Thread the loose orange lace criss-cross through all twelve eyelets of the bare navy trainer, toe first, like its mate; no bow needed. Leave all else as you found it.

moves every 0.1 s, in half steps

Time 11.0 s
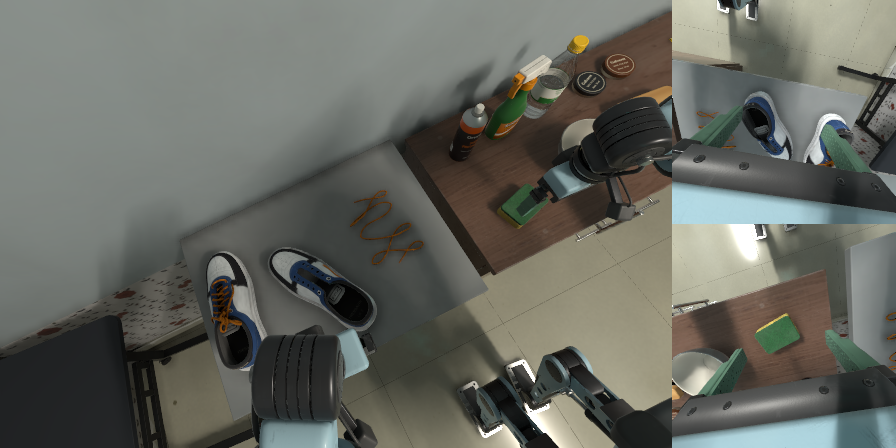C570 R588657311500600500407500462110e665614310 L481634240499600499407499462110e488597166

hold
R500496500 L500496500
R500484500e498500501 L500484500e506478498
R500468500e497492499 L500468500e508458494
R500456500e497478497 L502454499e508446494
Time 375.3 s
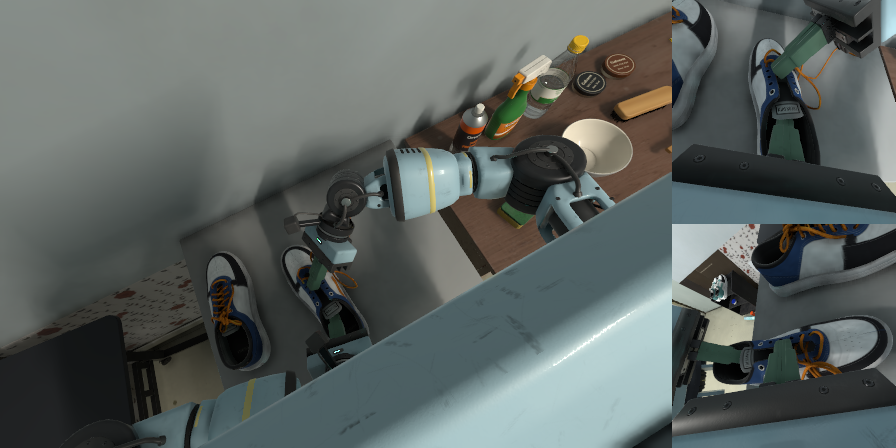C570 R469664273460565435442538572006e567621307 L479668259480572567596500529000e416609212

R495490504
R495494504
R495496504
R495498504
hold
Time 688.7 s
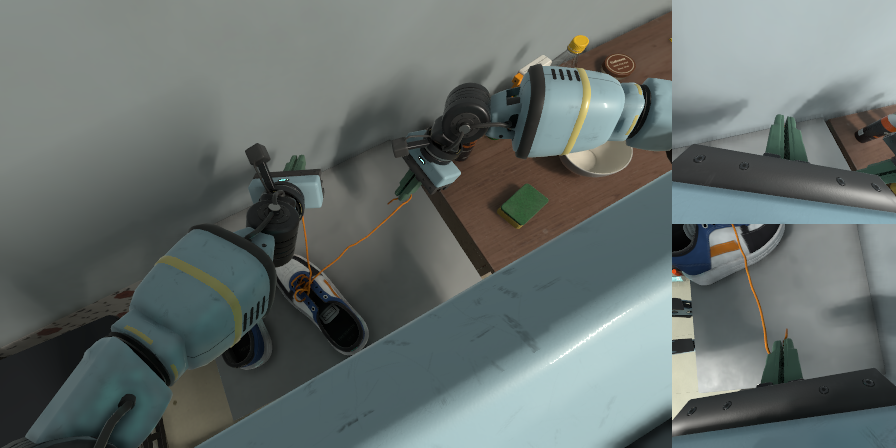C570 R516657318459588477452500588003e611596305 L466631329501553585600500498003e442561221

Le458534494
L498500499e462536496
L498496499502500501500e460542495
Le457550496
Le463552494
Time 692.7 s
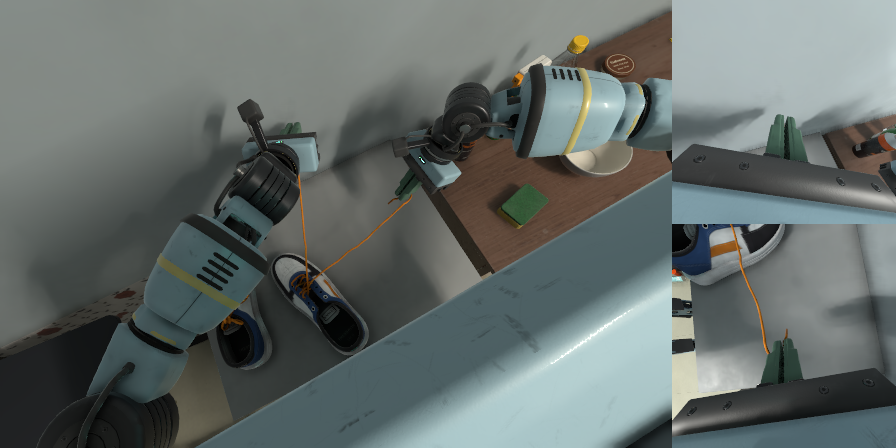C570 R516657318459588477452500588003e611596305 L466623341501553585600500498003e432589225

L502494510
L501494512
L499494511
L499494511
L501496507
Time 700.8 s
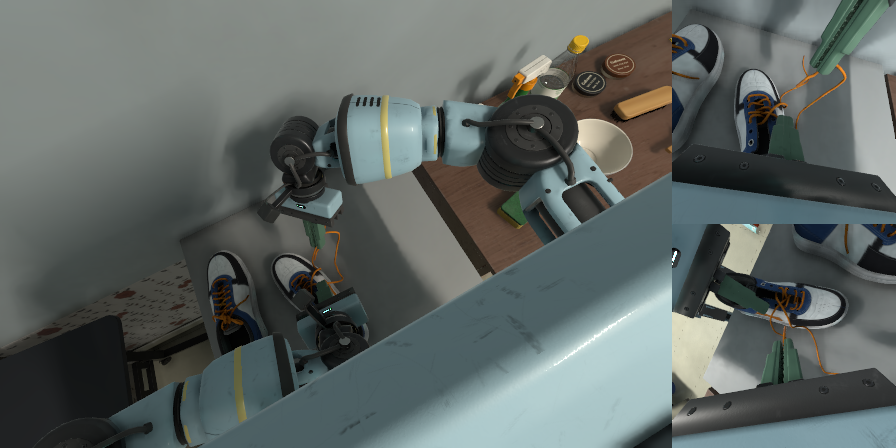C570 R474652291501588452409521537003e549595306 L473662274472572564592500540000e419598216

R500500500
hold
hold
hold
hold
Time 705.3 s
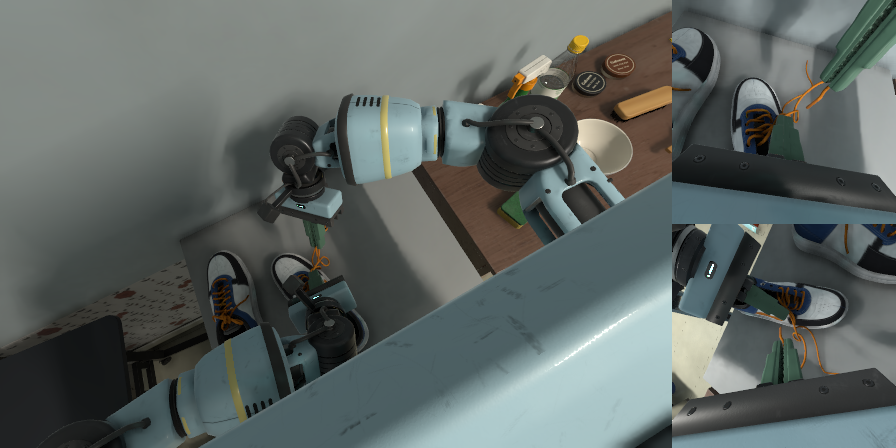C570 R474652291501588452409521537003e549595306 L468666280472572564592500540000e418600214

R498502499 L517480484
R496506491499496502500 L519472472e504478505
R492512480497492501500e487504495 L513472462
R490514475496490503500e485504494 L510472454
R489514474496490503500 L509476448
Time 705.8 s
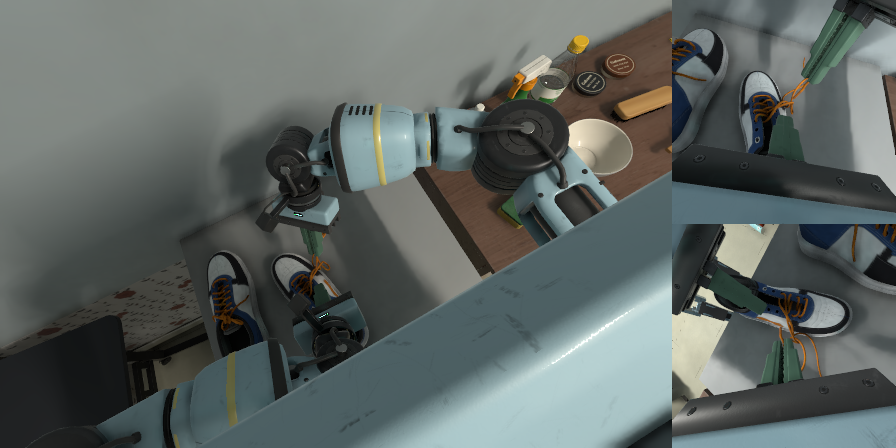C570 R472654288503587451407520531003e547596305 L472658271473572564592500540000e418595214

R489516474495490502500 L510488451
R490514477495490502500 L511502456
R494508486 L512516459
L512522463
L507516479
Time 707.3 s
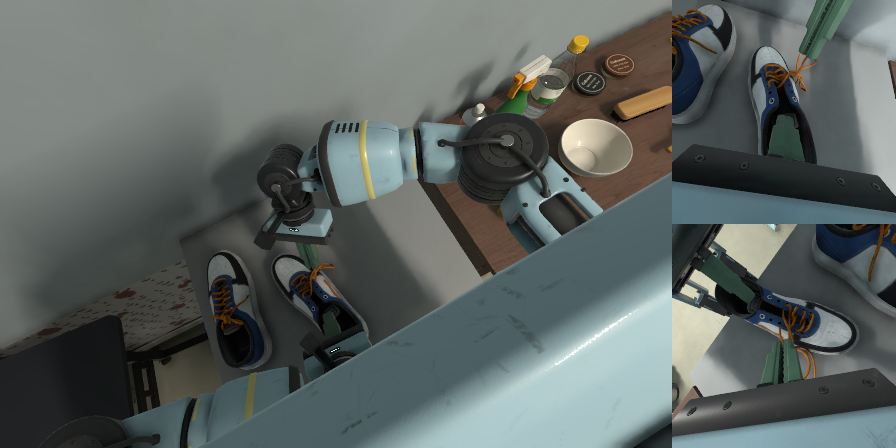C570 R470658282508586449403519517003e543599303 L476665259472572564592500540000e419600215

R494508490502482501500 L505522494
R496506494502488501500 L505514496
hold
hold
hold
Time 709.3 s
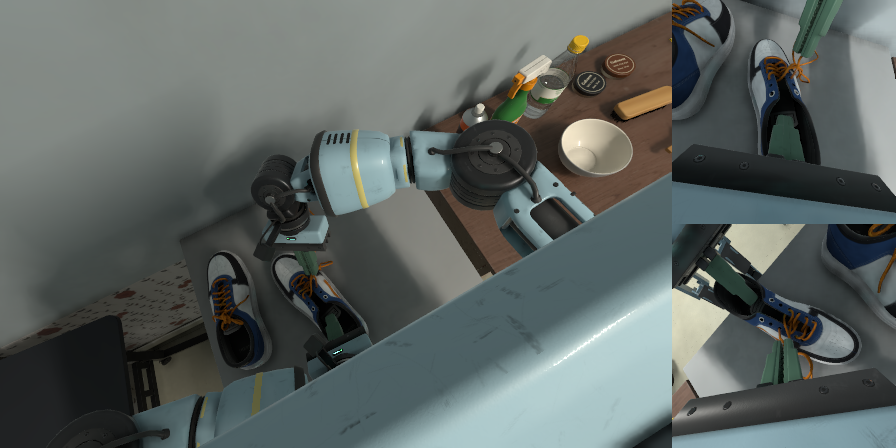C570 R470660280511586451402518510003e540601301 L477667258473572564592500540000e420602216

R499506493
R500504496
hold
R500500500
hold
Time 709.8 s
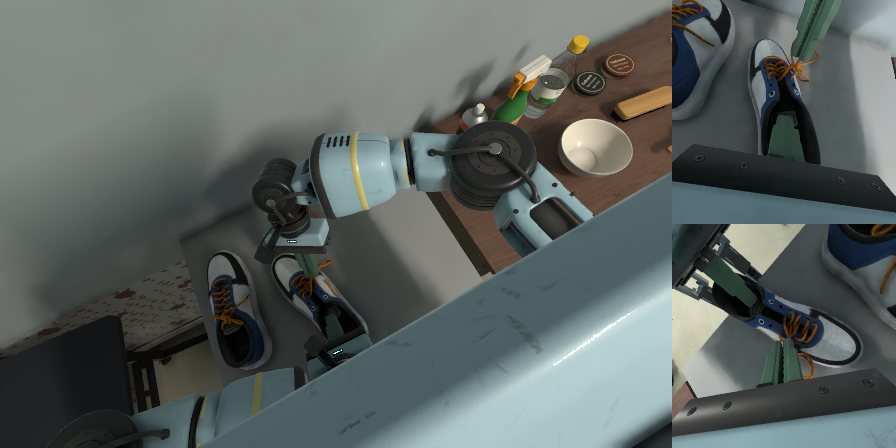C570 R469661279511586451402518510003e540601302 L477667258473572564592500540000e420602216

hold
hold
R502504496493504501500
R503506495486506502500
R505510496481508502500
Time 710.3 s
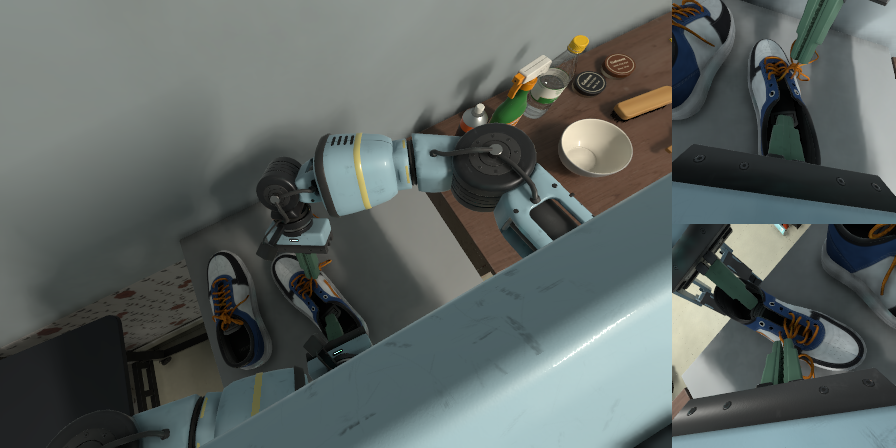C570 R470661278509583445402518512003e541603302 L477667258473572564592500540000e420602216

R503508495481508502500
R503508495481508502500
R503506495483508502500
R501506494483508502500
R501504494483508502500
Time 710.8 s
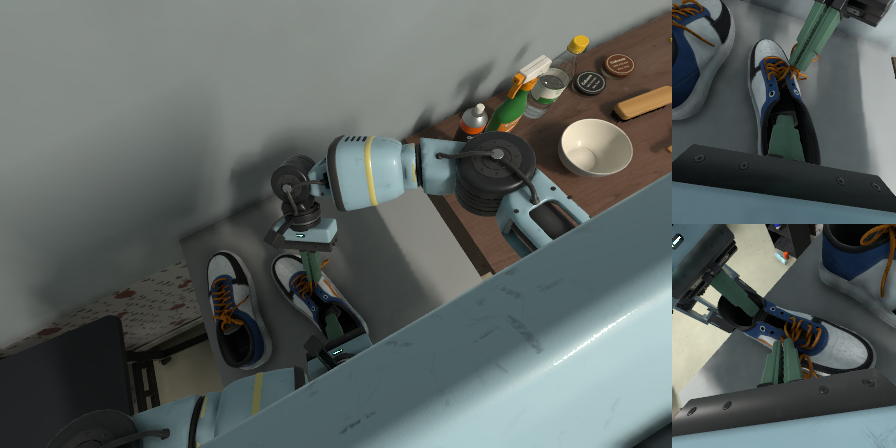C570 R470663276503573431403519516003e544609303 L477667258473572564592500540000e420602216

R502504496
hold
hold
hold
hold
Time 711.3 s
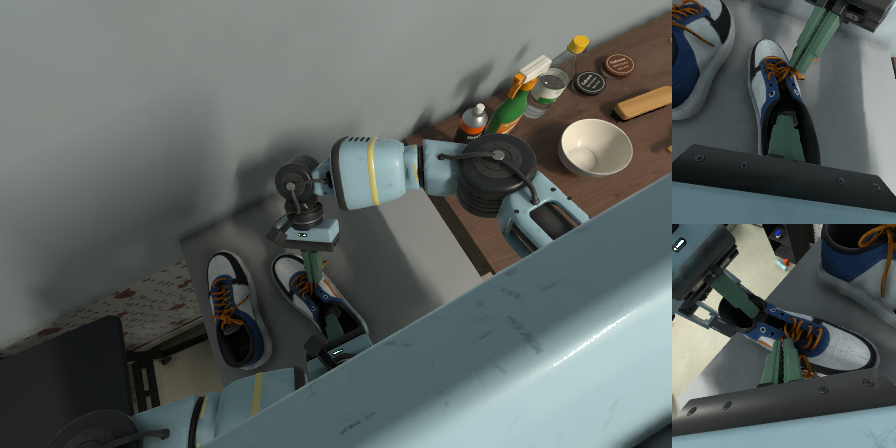C570 R471663276502571429403519517003e545611303 L477667258473572564592500540000e420602216

hold
hold
hold
R499502497496506500500
R500504496491508500500 L501498498
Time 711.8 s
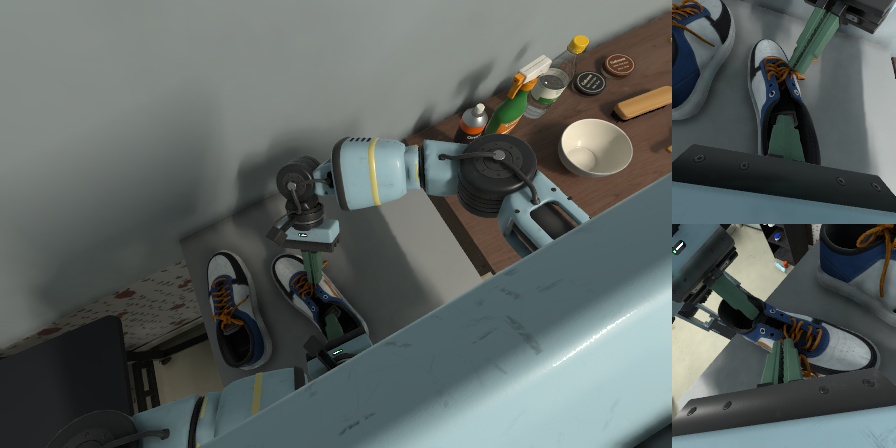C570 R471664276500569428404519519003e545611303 L477667258473572564592500540000e420602216

R502504496493506501500 L509492491
L517484484499498502500
L519488481
L515498483
L510514489
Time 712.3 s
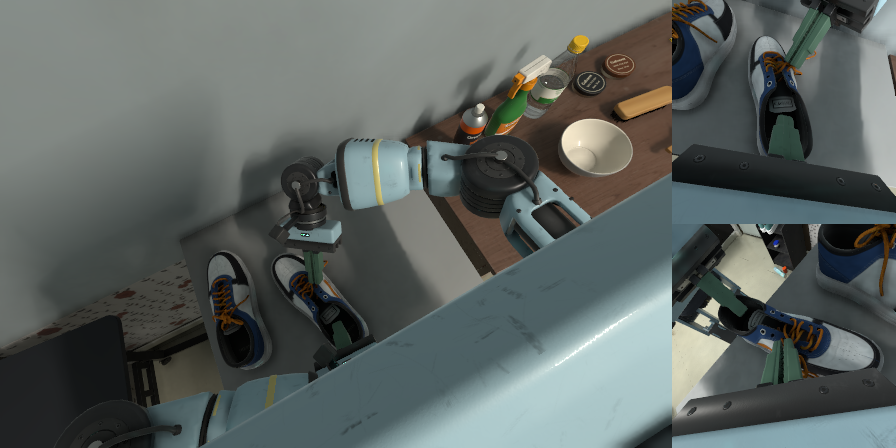C570 R471664275498568426404519520003e547613303 L481665255471572563591500541000e423603219

L505524496
L499526502
L495520504
L488516510
L482510513
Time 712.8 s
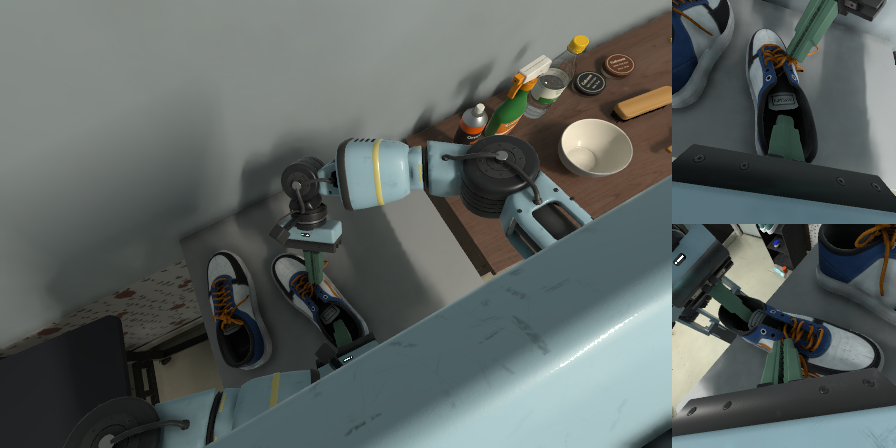C570 R471664275498568426404519520003e547613303 L480670256471572563591501541000e423605219

R497500501 L481498515
L487484511
L495486506
hold
L499498502
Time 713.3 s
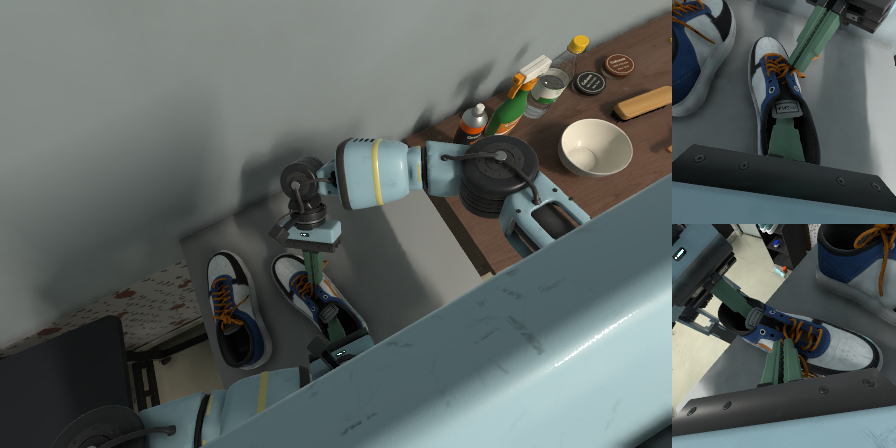C570 R471664276498568426404519520003e546613303 L478668257471572563591501541000e421603217

R500500500
hold
hold
hold
L501506498
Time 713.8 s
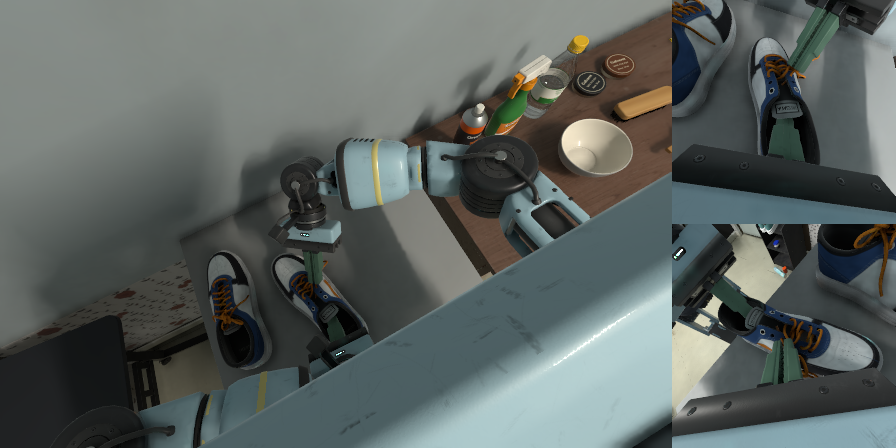C570 R471664276498568426404519520003e546613303 L478667258471572563591500541000e421603217

R500500500498502499500 L504512497
R502500501499512497500
R505500503501520498500
R507498504501526498500 L500500500
R504498500501528498500
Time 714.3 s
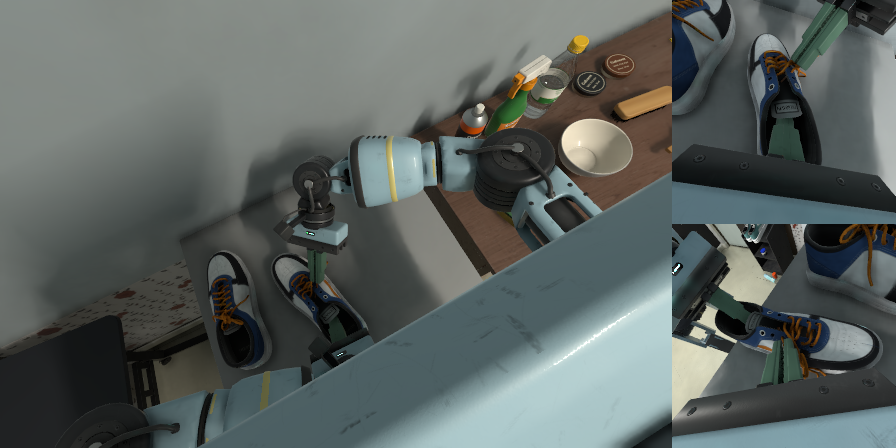C570 R471664276488568428409521535003e552612306 L478669257471572563591500541000e421604217

R502500496501524498500e532490512
R500500496499518497500
L497496501
R501500498500504500500 L496490503
hold
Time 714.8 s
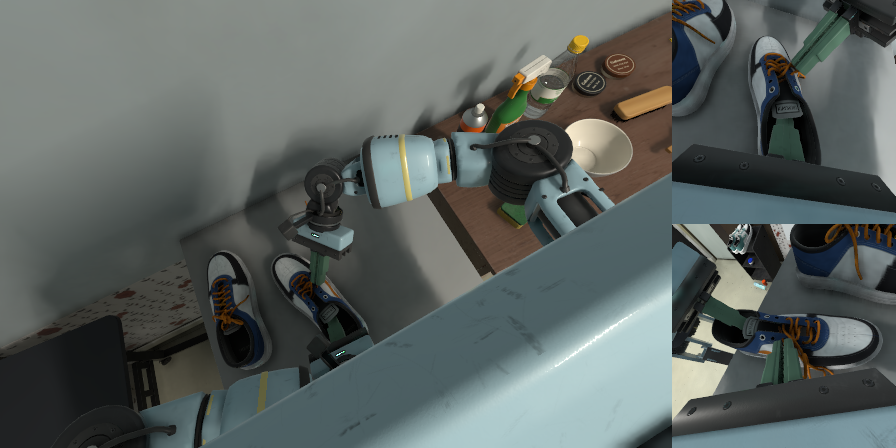C570 R472664275481568429413522544003e558611308 L478668257471572563591500541000e421603217

R500500500
hold
hold
hold
hold
hold
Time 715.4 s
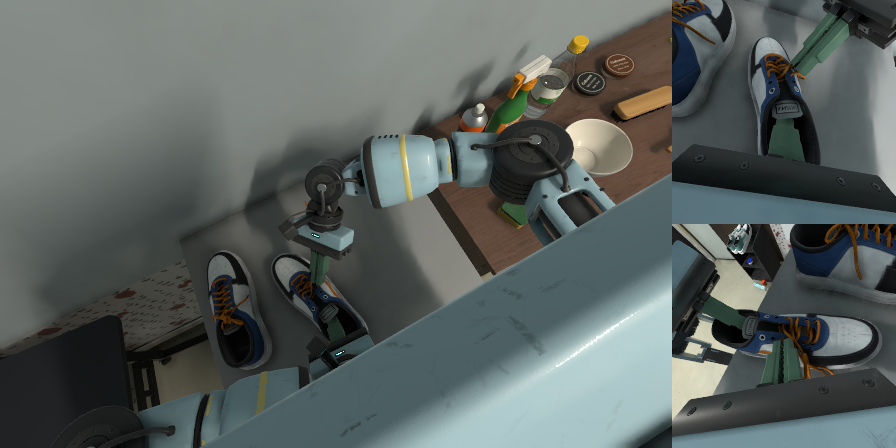C570 R472664275481568429413522545003e558611308 L477668258471572563591500541000e421603217

R501500503
hold
R501500503501500498510
hold
hold
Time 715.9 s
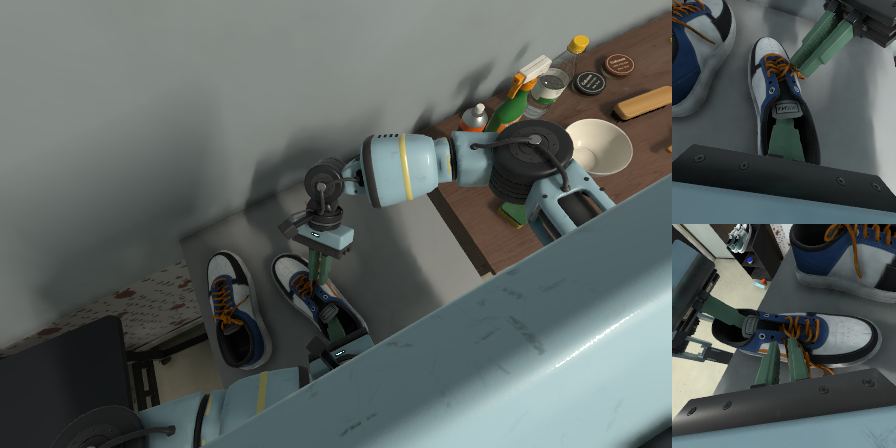C570 R472664276481569430413522545013e558611308 L477668258471572563591500541000e421603217

hold
R500498500
R497488505
R495478509500502500500
R495476497496512498500
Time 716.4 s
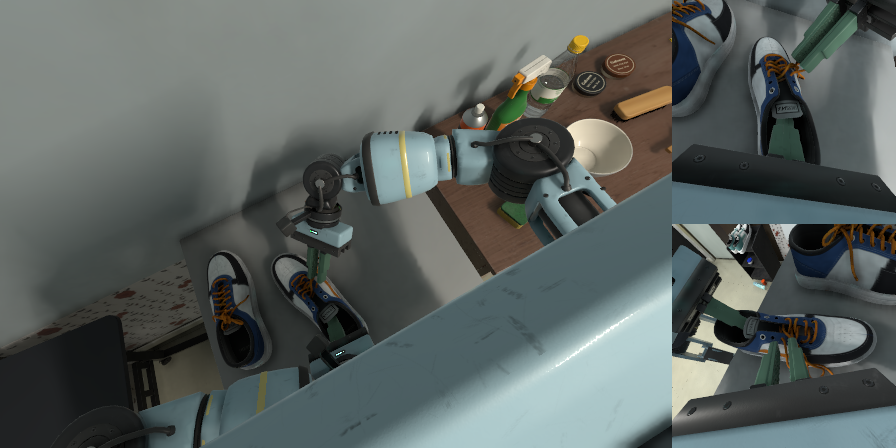C570 R471661277481569430414522545013e557610308 L477668258471572563591500541000e421603217

R494482481492524494500
R492486467491530491500
R491490461492530489500
R494496463495524493500 L501504498
R497502471496518495500 L504510497
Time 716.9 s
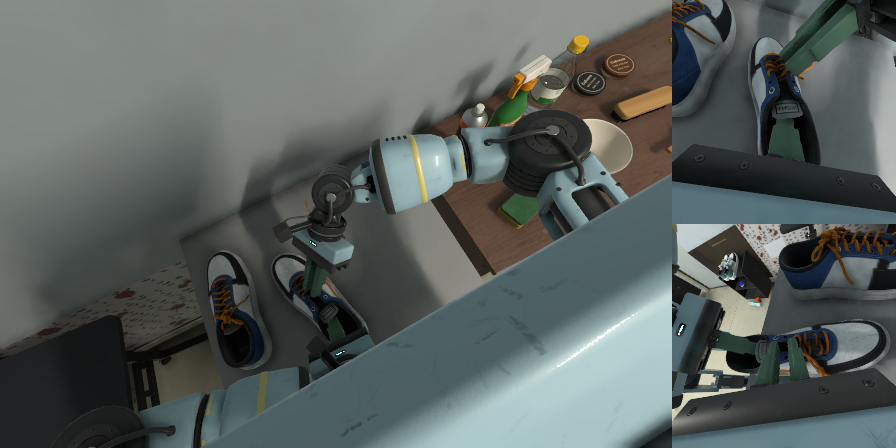C570 R469658269470566432428532562013e562608309 L478668257471572563591500541000e421603217

R499510479 L504512497
R498516486 L504510497
R500512491500500500500 L501508498
R500504496
R500500500
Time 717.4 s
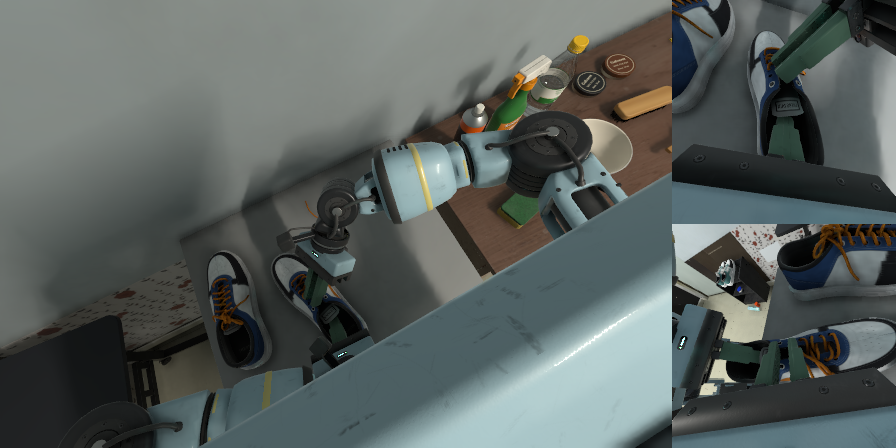C570 R469660265467566432431533565013e563609309 L478670257471572563591500541000e421605217

hold
hold
R501504498
R503508499
R503510499
R503510499
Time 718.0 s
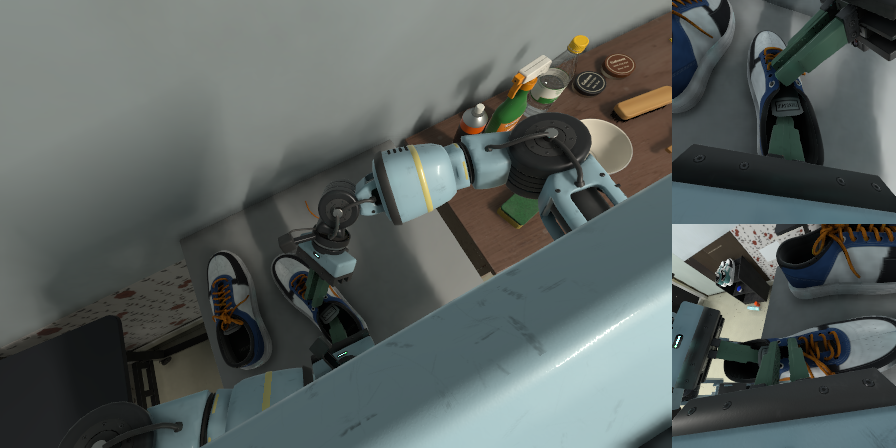C570 R470662265467566432431533565013e563610309 L478670257471572563591500541000e421605217

R504510497
R504508497
R500500500
hold
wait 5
R497500501
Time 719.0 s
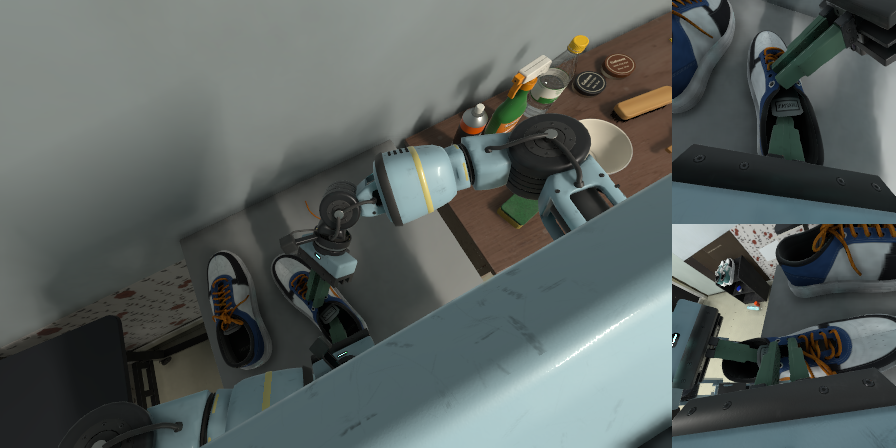C570 R470663265467566432431533565013e563610309 L478670257471572563591500541000e421605217

R495500504
R494500508
R494502508
R492504507
R492506507
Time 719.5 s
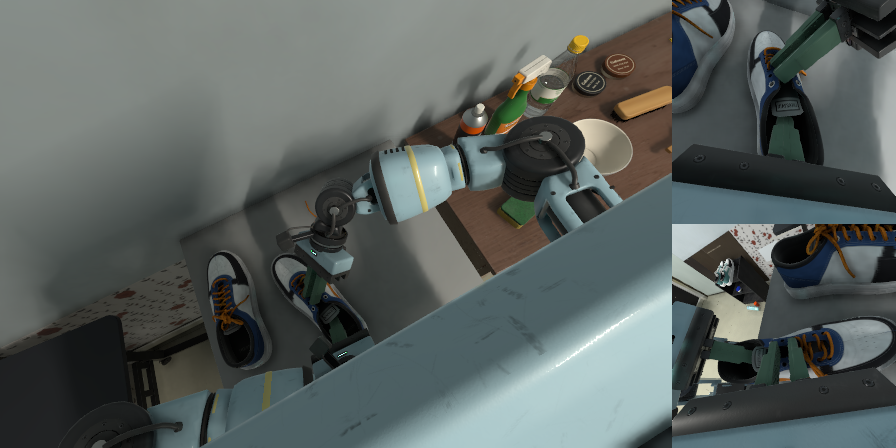C570 R468663266468566432431533565013e562611309 L478670257471572563591500541000e421605217

R494504508
R495504506
hold
R502502496
R504502497
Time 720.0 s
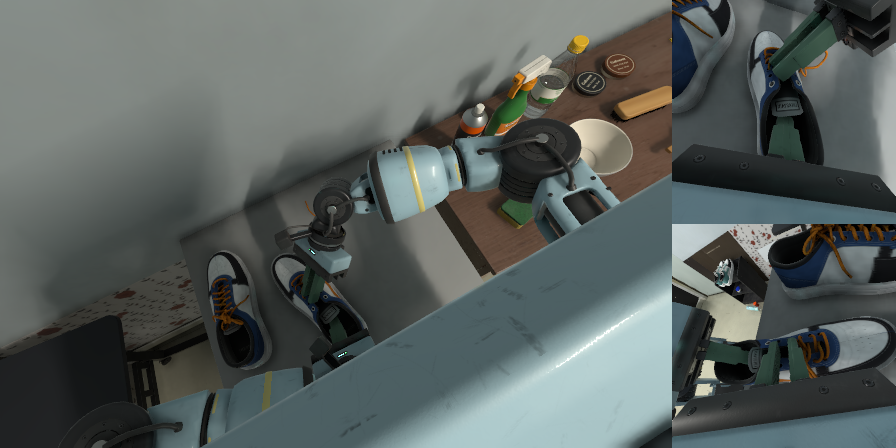C570 R467664267467566432431533565013e561611308 L478670257471572563591500541000e421605217

hold
hold
hold
hold
hold
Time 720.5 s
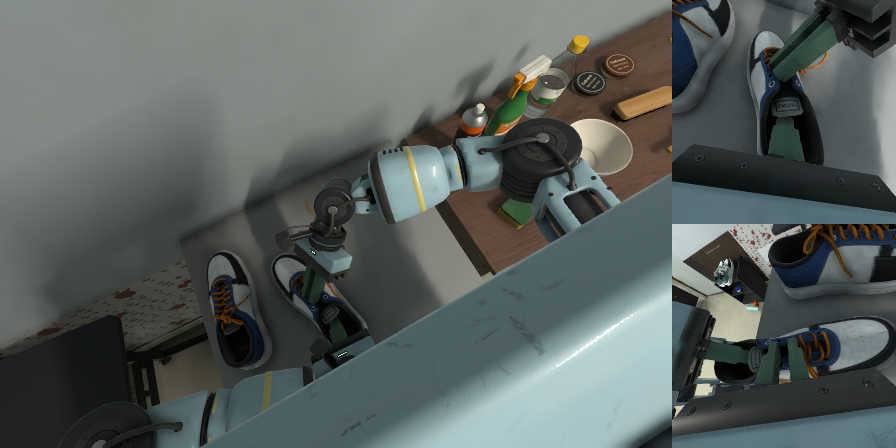C570 R468664267467566432431533565013e561611308 L478670257471572563591500541000e421605217

hold
L499494502
L496490503
L496488503
L496488503
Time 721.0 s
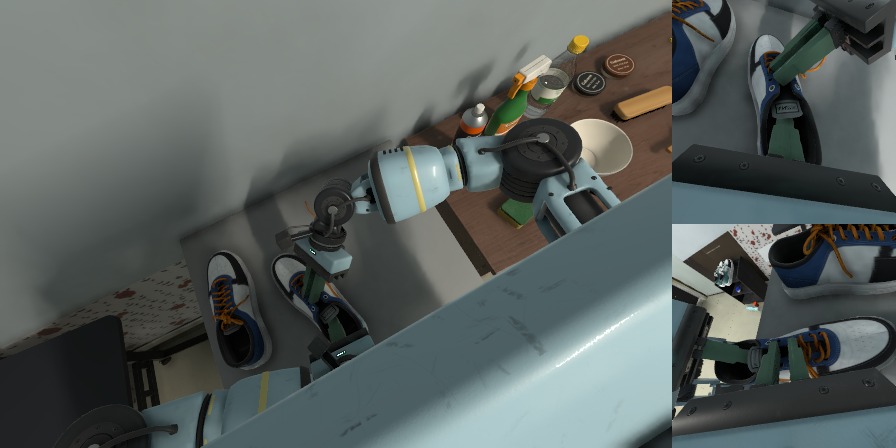C570 R467664267467566432431533565013e561611308 L478668257472572563591500541000e421604217

hold
hold
L499498502
hold
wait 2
R503506499501500498496
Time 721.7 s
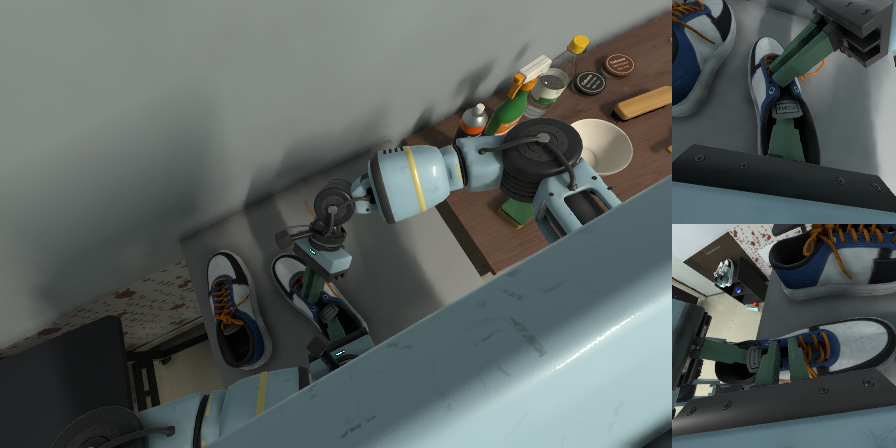C570 R467663267467566432431533565013e561611308 L478668257472572563591500541000e421603217

hold
hold
hold
hold
hold
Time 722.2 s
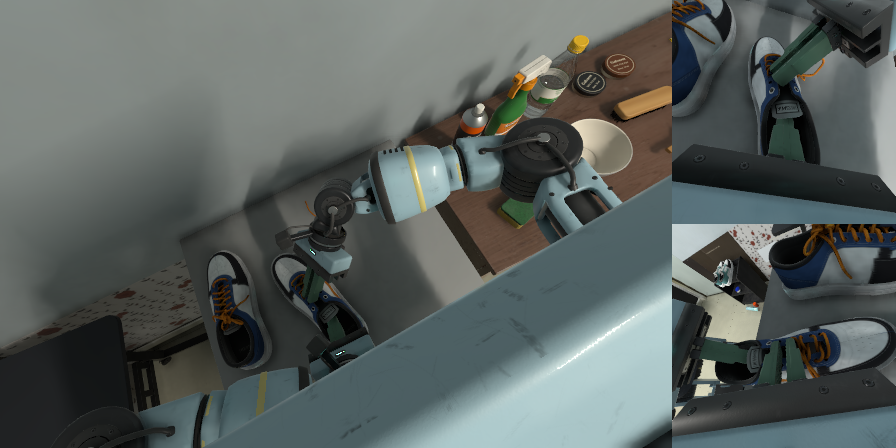C570 R467663267467566432431533565008e561611308 L478668257472572563591500541000e421603217

R502506501499500497492
hold
R501504498
hold
hold
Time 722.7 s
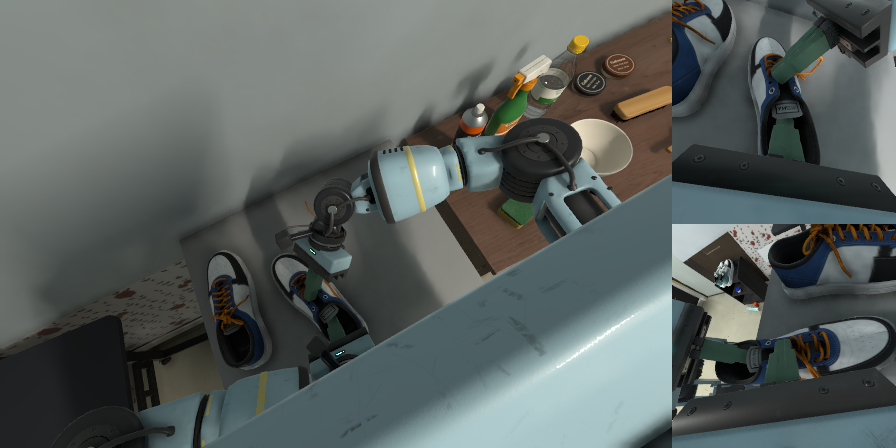C570 R467664267467566432432533565000e561611308 L478667258471572563591500541000e421603217

hold
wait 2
R501504498500500500500
hold
hold
R500500500500498500500
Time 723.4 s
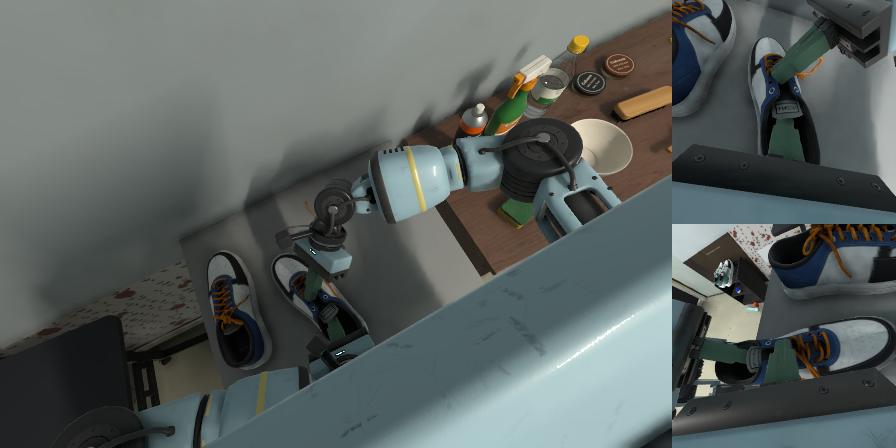C570 R467664267467566432432533565000e561611308 L478667258471572563591500541000e421603217

R497492501501496498500
R495486502
R497482501498498499500
R505482496498498499500
R512482490
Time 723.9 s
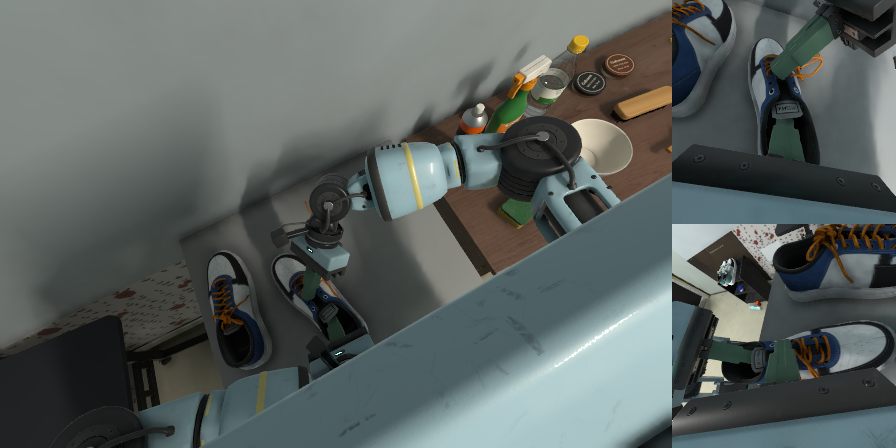C570 R467660267469566431430534563000e560610308 L477667258471572563591500541000e421603217

R512486490
R506494496
hold
hold
R500500500
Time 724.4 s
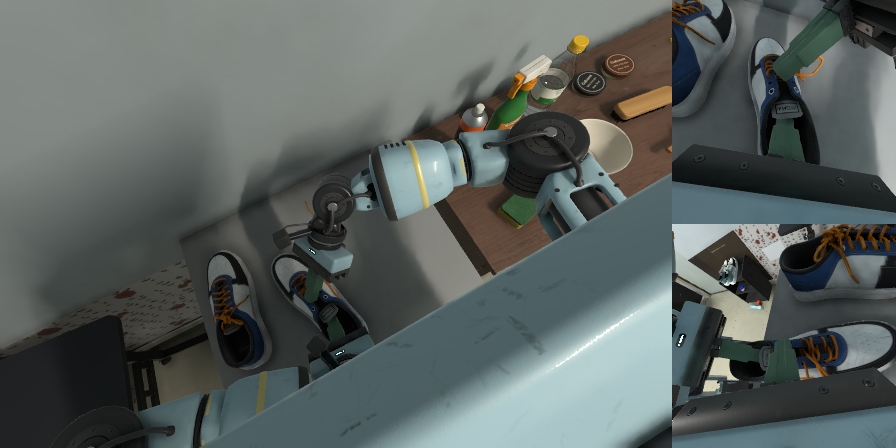C570 R469658266470566431430534563000e562609309 L477667258471572563591500541000e421603217

hold
hold
hold
hold
hold
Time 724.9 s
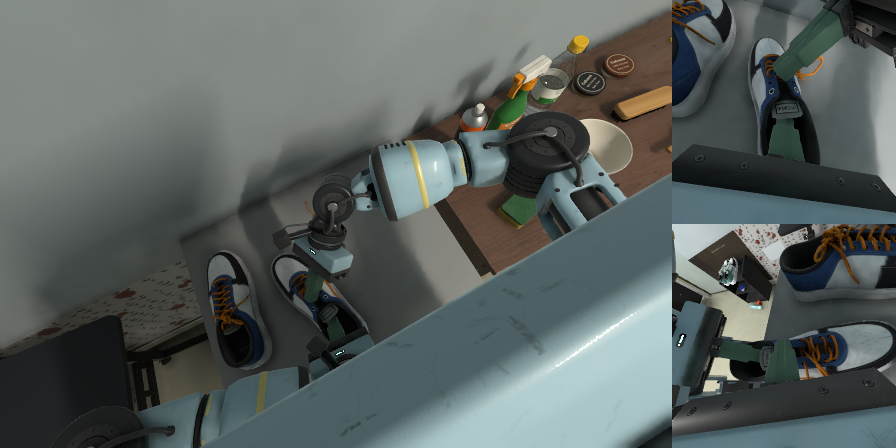C570 R469658266470566431430534563000e562609309 L477667258471572563591500541000e421603217

hold
hold
hold
hold
hold
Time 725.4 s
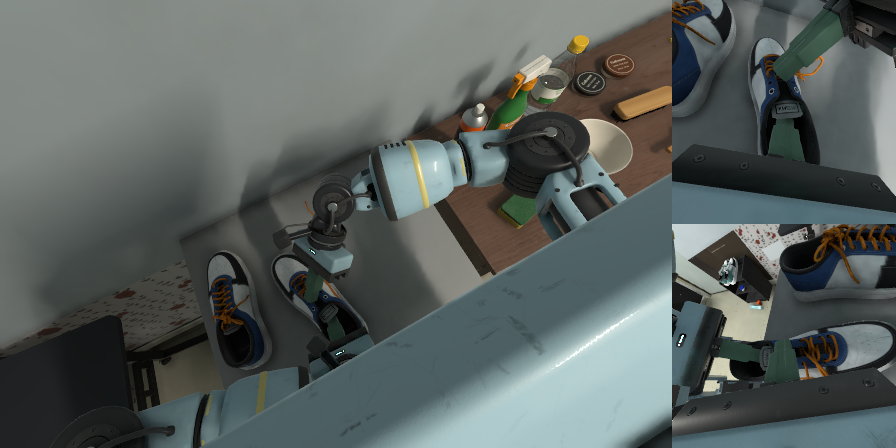C570 R469658266470566431430534563000e562609309 L477667258471572563591500541000e421603217

R503506499500500500513 L502510496
R503512499 L505520494
R503514499 L505516496
R501512498
R501510498
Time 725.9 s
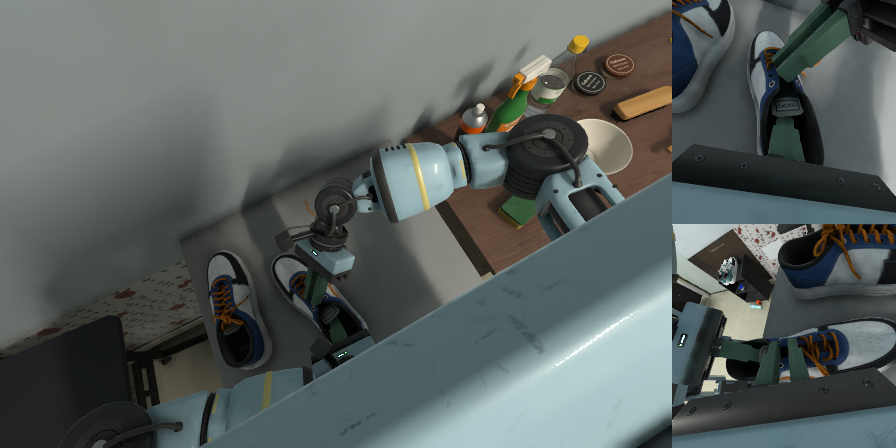C570 R469661266470566431430534563013e562610309 L478670257471572563591500541000e421605217

R501510498
hold
hold
R500500500
hold
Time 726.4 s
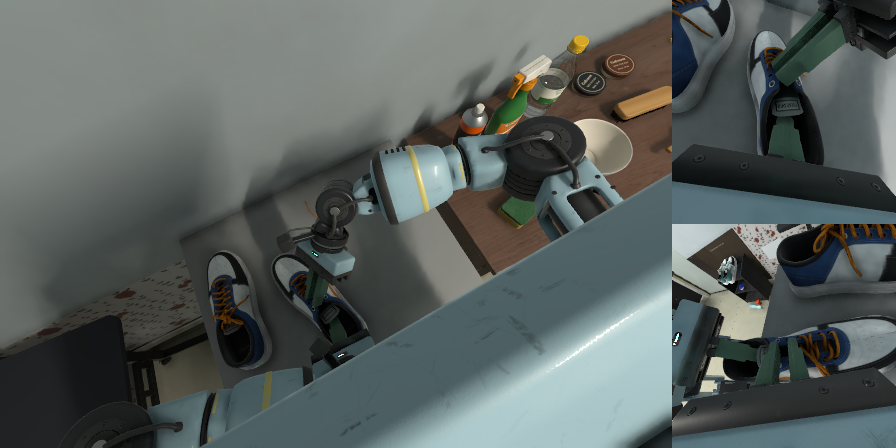C570 R469662265470566431430534563013e562611309 L478670257471572563591500541000e421605217

hold
R498502504
R495504506
R493506505
R492504507
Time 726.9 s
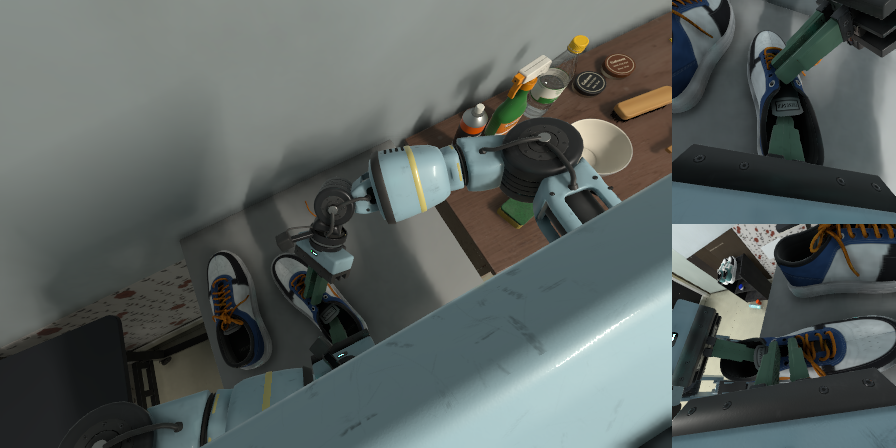C570 R469663266470566431430534563013e561611308 L478670257471572563591500541000e421605217

R492504507
R492504507
R492504507
R494502508
R496504507
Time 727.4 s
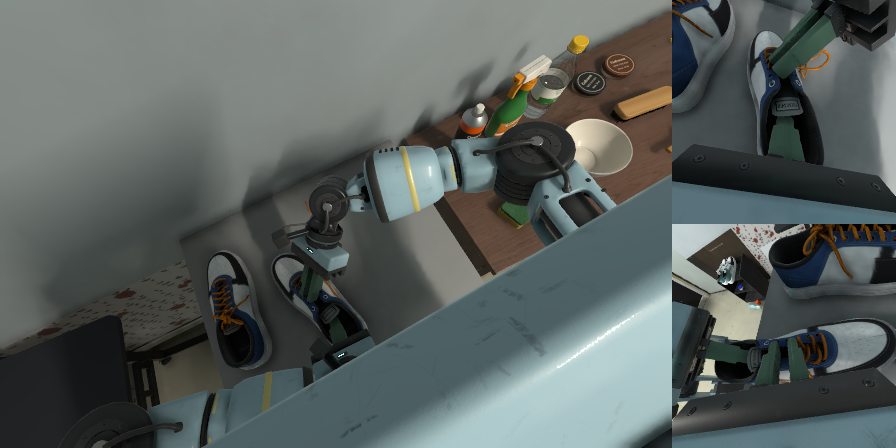C570 R467664268470565431430534563013e559612308 L478670257471572563591500541000e421605217

R496506507
hold
R502500501
R502500501
hold
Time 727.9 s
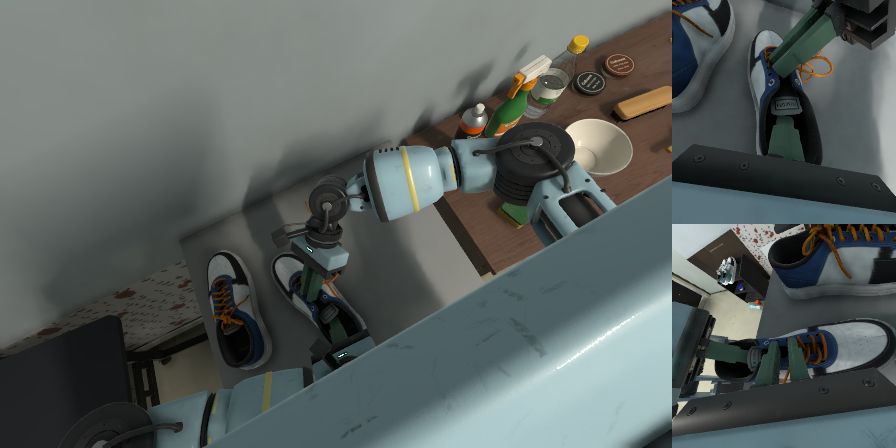C570 R467664268470565431430534563013e559612308 L478670257471572563591500541000e421605217

hold
hold
hold
hold
hold
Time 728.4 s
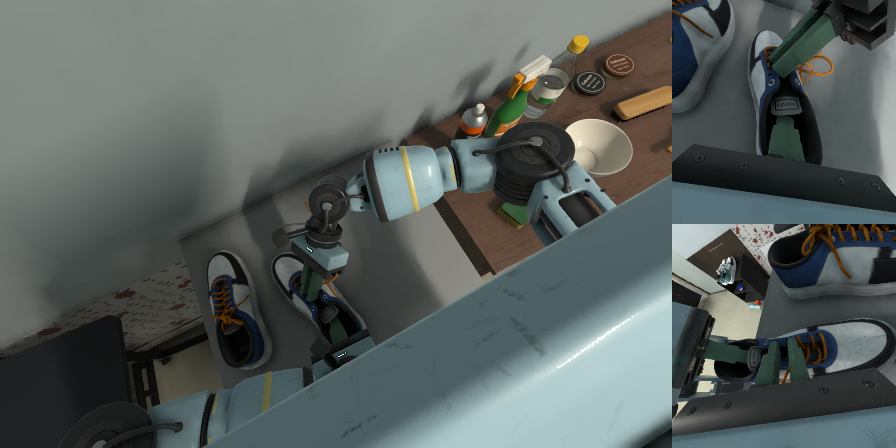C570 R467664268470565431430534563013e559612308 L478670257471572563591500541000e421605217

hold
hold
L499496502
L498490504
R501500503 L496486503
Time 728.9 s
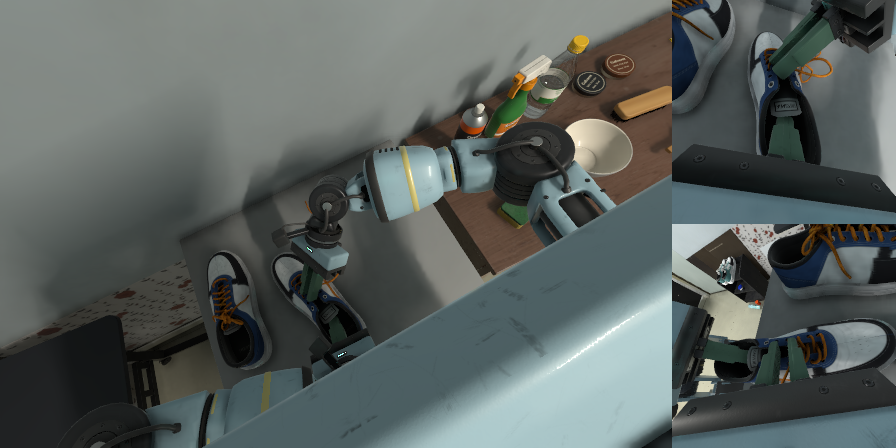C570 R467664268470565431430534563013e559612308 L478669257471572563591500541000e421605217

L496488503
hold
hold
L499500502
hold
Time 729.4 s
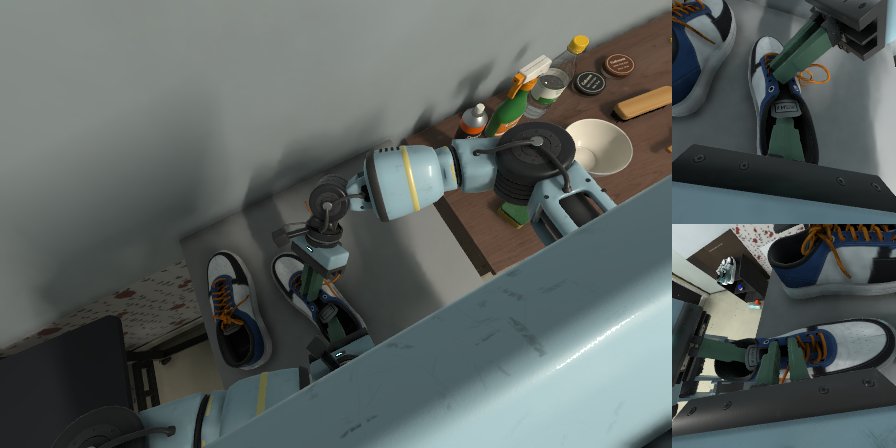C570 R467664268470565431430534563013e559612308 L478668257471572563591500541000e421603217

hold
R501500498
R504498497
R506498496
R507496495
